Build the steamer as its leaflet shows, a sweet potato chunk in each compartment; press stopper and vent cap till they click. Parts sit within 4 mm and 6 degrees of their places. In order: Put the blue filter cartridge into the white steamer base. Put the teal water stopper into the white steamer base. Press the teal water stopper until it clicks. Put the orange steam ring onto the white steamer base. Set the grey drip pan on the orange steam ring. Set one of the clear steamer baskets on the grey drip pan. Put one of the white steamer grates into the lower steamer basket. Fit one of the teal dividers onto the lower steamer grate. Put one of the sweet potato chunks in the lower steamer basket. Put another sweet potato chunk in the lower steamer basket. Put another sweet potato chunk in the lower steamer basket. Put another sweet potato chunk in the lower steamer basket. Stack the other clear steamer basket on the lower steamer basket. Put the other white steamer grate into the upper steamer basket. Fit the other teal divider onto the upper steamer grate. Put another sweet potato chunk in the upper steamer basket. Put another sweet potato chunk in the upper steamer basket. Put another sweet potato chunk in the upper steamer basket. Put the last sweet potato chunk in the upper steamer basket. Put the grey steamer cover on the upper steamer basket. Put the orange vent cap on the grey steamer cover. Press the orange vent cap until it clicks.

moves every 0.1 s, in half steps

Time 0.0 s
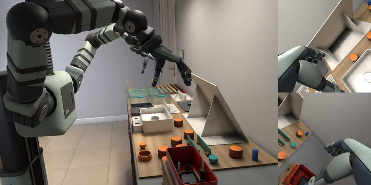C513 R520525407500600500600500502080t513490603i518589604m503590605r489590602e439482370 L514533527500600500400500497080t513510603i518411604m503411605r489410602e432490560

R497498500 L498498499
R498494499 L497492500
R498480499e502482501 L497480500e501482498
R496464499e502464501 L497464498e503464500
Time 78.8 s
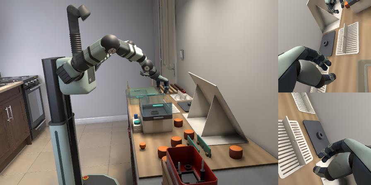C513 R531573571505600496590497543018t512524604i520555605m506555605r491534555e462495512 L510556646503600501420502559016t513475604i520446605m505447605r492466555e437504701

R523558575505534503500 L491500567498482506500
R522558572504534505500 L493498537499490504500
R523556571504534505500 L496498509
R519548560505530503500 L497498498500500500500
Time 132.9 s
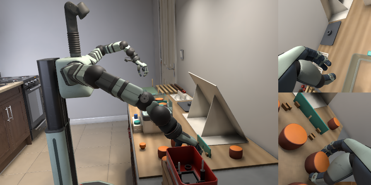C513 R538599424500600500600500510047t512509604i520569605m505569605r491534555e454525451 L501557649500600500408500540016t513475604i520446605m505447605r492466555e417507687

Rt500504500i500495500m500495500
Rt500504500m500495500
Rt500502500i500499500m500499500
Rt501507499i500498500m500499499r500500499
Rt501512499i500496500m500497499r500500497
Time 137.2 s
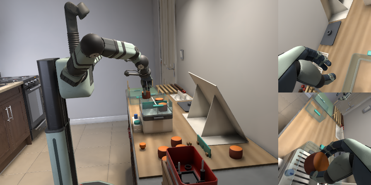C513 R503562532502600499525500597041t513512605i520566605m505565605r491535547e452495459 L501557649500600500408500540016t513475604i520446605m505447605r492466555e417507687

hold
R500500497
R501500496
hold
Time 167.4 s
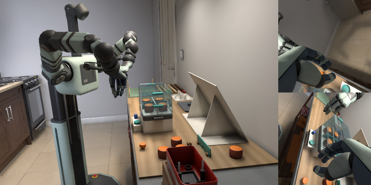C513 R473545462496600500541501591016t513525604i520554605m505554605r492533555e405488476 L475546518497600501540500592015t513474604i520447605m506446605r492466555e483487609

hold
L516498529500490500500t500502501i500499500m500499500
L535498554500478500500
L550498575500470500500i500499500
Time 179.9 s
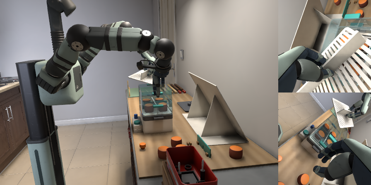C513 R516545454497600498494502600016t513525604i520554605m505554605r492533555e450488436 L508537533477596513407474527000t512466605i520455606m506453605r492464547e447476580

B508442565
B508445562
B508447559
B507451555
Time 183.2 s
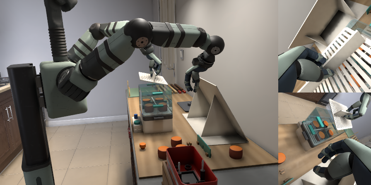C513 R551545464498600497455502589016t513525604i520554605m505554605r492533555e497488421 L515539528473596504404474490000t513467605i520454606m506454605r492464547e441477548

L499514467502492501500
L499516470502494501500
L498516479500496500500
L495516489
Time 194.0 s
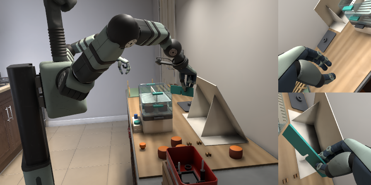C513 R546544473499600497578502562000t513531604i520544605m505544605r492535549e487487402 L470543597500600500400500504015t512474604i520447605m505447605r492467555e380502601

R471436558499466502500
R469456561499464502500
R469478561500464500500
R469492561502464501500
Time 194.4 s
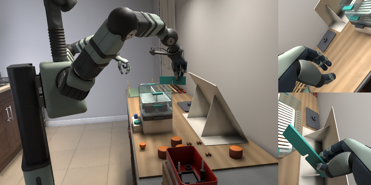C513 R539536487500600496558503582000t513531604i520544605m505544605r492535549e487481410 L470543598500600500400500504015t512474604i520447605m505447605r492467555e380502601

R468498558500464503500
R468500558499464502500
R467500560500464500500
R467498560500464500500t500506498
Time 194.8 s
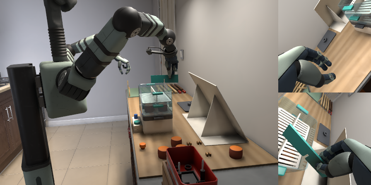C513 R532536500500600495533505594000t513531604i520544605m505544605r492535549e489480418 L470543598500600500400500504015t512474604i520447605m505447605r492467555e380502601

R467498560499464502500
R469500561499464502500e518506550
R469500561502464501500
R469508557502466501500
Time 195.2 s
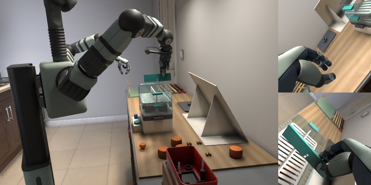C513 R525537515500600494505506600000t513531604i520544605m505544605r492535549e492480429 L470543598500600500400500504015t512474604i520447605m505447605r492467555e380503601

R470524552500468500500
R478540538500476500500
R490550517
R497542500500498500500
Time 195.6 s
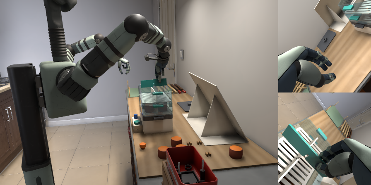C513 R521546522501600493491507599000t513531604i520544605m505544605r492535549e496483437 L470543598500600500400500504015t512474604i520447605m505447605r492467555e380503601

R499520494
hold
hold
hold
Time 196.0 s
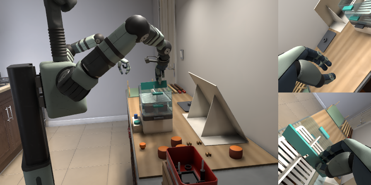C513 R521547522501600493491507599000t513531604i520544605m505544605r492535549e496484437 L470543598500600500400500504015t512474604i520447605m505447605r492467555e380503601

hold
hold
R502498494
hold
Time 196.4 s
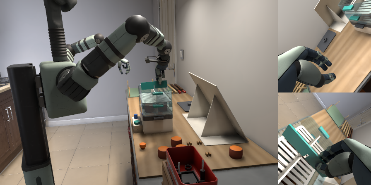C513 R521547521501600493491507599000t513531604i520544605m505544605r492535549e496484437 L470543598500600500400500504015t512474604i520447605m505447605r492467555e380503601

hold
hold
R498502496508498503500
R496506495515496506500
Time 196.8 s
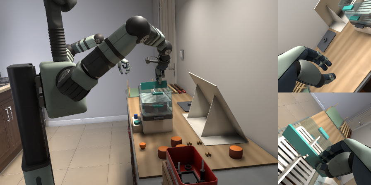C513 R521548522499600497490503599000t513531604i520544605m505544605r492535549e497485435 L470543598500600500400500504015t512474604i520447605m505447605r492467555e380503601

R497506493515496506500
R497506493514496505500
R495512497
R497520498
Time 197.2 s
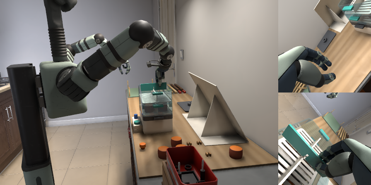C513 R521550521496600505488495599000t513531604i520544605m505544605r492535549e499489431 L470543597500600500400500504015t512474604i520447605m505447605r492467555e380503601

R498522499
R498522499
R498522496
R499522494
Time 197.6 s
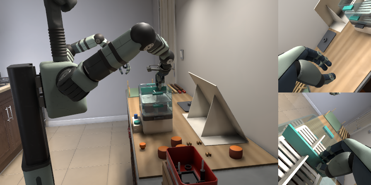C513 R521556521496600505488495599000t513531604i520544605m505544605r492535549e501491431 L470543598500600500400500504015t512474604i520447605m505447605r492467555e380503601

R500522497503500500500
R498520499
R498512496500500500500
hold
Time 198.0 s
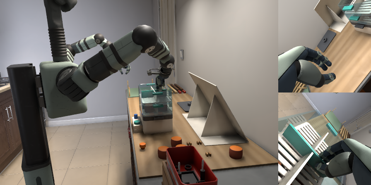C513 R521559521496600505488494599000t513531604i520544605m505544605r492535549e502493431 L470543598500600500400500504015t512474604i520447605m505447605r492467555e380503601

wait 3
Rt500503499i500498499m500498499
Rt500499500i500499500m500499500
Ri500501500m500501500
hold
Rt500499500i500501500m500502500
Ri500502500m500502500
Rt500495500i500505500m500505500
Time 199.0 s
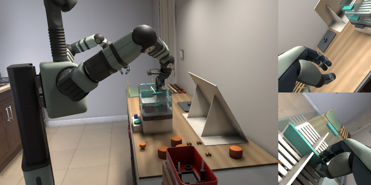C513 R521559521496600505488494599004t513529604i520546605m505546605r492535549e502493431 L470543598500600500400500504015t512474604i520447605m505447605r492467555e380503601

Ri500507500m500507500r500499503
Rr500499505
Rt500499500
Rr500500504
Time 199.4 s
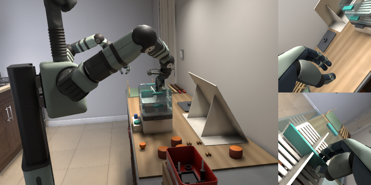C513 R521559521496600505488494599015t512525604i520553605m505553605r492534553e502493431 L470543598500600500400500504015t512474604i520447605m505447605r492467555e380503601

hold
hold
R498470499t500497501i500504500m500504500
R500442493t500493501i500507500m500508500
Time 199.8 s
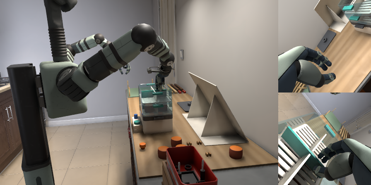C513 R521555521496600505487494599019t512523605i520555605m505555605r492534555e501491431 L470543598500600500400500504015t512474604i520447605m505447605r492467555e380503601

R504432471500504500500t500490500i500510500m500510500
R508432447498510499500t500489500i500511500m500511500e480480456
R515444424498514499500t500489500i500511500m500511500
R518462410498516499500t500489500i500510500m500510500
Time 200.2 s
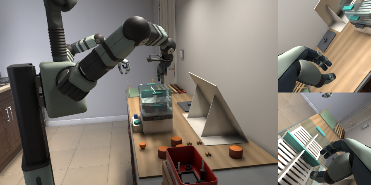C513 R523542509498600505496495600045t512511605i520569606m505569606r492534555e496487421 L470543598500600500400500504015t512474604i520447605m505447605r492467555e380502601

R519480401496516499500t500493500
R519492401496516499500
R517512407496516499500
R514536414496516499500
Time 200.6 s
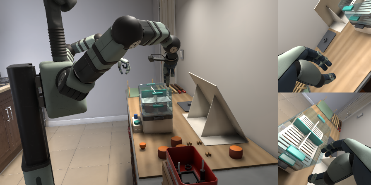C513 R528543487499600502509498600055t512505605i520573606m505573605r492534555e490488405 L470543597500600500400500504015t512474604i520447605m505447605r492467555e380502601

R513562430498514499500
R510580448498510499500
R510588455498508499500
R507590459498508499500e509548474
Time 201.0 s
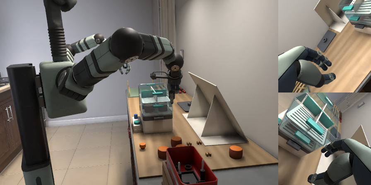C513 R531561476499600502516498599055t512505605i520573606m505573605r492534555e489496396 L470543597500600500400500504015t512474604i520447605m505447605r492467555e380502601

R506592457498508499500e507550476
R506590457498508499500e505546479
R506590457498508499500
R506584460498506499500
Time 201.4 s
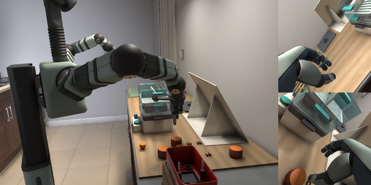C513 R533581467500600501522499597055t512505605i520573606m505573605r492534555e490507390 L470543597500600500400500504015t512474604i520447605m505447605r492467555e380502601

R504570466498506499500
R503550475
R499526487498502499500
R498506496
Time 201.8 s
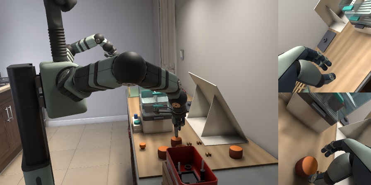C513 R534591462500600500525500597055t512505605i520573606m505573605r492534555e491512389 L470543597500600500400500504015t512474604i520447605m505447605r492467555e380502601

hold
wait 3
R499498502
hold
R497498500
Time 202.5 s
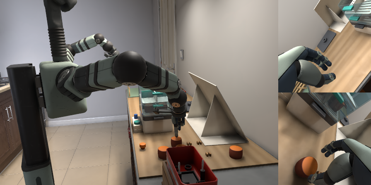C513 R534590463500600500525500597055t512505605i520573606m505573605r492534555e491512389 L470543597500600500400500504015t512474604i520447605m505447605r492467555e380502601

hold
hold
R495518497502500501500
R493538493500502503500
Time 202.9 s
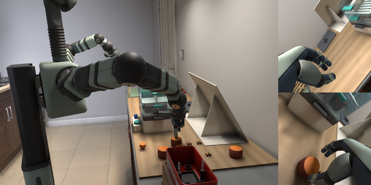C513 R533593463499600500525500597055t512505605i520573606m505573605r492534555e491512389 L470543597500600500400500504015t512474604i520447605m505447605r492467555e380502601

R495544494500502503500
R497538498
R498522499
hold
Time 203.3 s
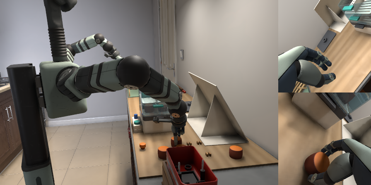C513 R533600462499600500525500597055t512505605i520573606m505573605r492534555e493515390 L471543597500600500400500504015t512474604i520447605m505447605r492467555e380502601

hold
hold
Rt500502500i500498500m500496500
Rt500506500i500494500m500495500
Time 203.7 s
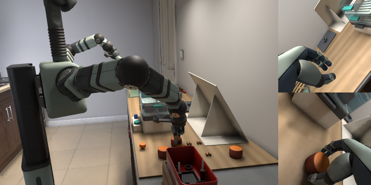C513 R533600462499600500525500597053t512506605i520572606m505571606r492534555e493515390 L470543597500600500400500504015t512474604i520447605m505447605r492467555e380502601

Rt500509500i500491500m500495500
Rt500504500i500496500m500495500
Rt500503500i500496500m500495500
Ri499498499m500499499
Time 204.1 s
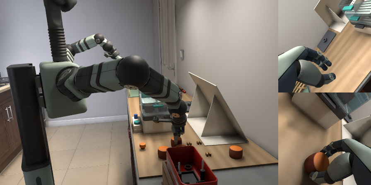C513 R533600462499600500525500597043t512511605i520567606m505566606r492534555e493515390 L470543597500600500400500504015t512474604i520447605m505447605r492467555e380502601

Rt501507499i499496499m500498499r500500498
Rt501512498i499495499m500496499
Rr500500498
Rt501511498i500492499m500494499r500500498
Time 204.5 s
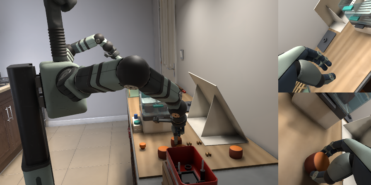C513 R533600462499600500525500597041t513512604i520566605m505566605r492534553e493515390 L470543597500600500400500504015t512474604i520447605m505447605r492467555e380502601

Rr500500498
Rt500511499r500500498
Rr500500498
R497484500
R496456502r500500498
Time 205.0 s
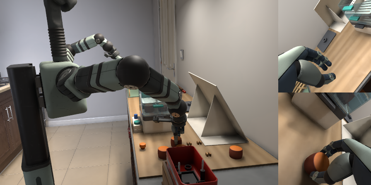C513 R533599462499600500525500597041t512512605i521566605m505565605r492534550e493514390 L470543597500600500400500504015t512474604i520447605m505447605r492467555e380502601

R496428509
R495410524t501512498r500501498e492470501
R493402537e497464510
R491404543500498500500
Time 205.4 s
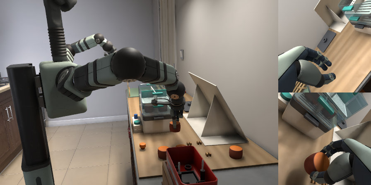C513 R532580467499600500526500597041t512512604i521566605m505565605r492535548e490508390 L470543597500600500400500504015t512474604i520447605m505447605r492467555e380502601

R490406545r500501499
R491406543
R491404543
R491404543
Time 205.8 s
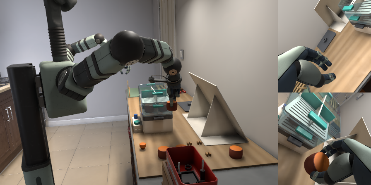C513 R531560477499600500525500597041t512512604i521566605m505565605r492536547e489497395 L470543597500600500400500504015t512474604i520447605m505447605r492467555e380502601

R492404546
R490406549
R489420561501500498500
R487444577
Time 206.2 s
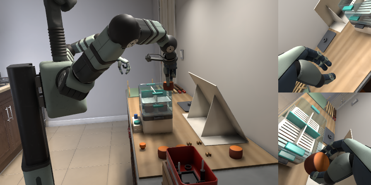C513 R529540489500600500525500597041t512512604i521566605m505565605r492536547e488486405 L470543597500600500400500504015t512474604i520447605m505447605r492467555e380502601

R485472590
R485496597e523486578
R483508599e525496582
R482512600501500498500t502512499
